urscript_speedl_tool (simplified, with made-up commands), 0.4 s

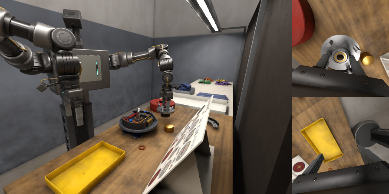R -283 235 508, 0 100 0, -72 0 70, 110. L 142 325 891, -1 100 0, 24 0 -97, 60. Base. Camera 425, 0 27 96, 100 -2 0

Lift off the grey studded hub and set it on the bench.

right: speedl(in_tool([0.000, 0.000, 0.000, 0.00, 0.00, 0.00]), a=5)
right: rq_move(0)
left: speedl(in_tool([0.005, -0.003, 0.082, 0.00, 0.00, 0.00]), a=5)
left: rq_move(140)
set_base([0.000, 0.000, 0.000])
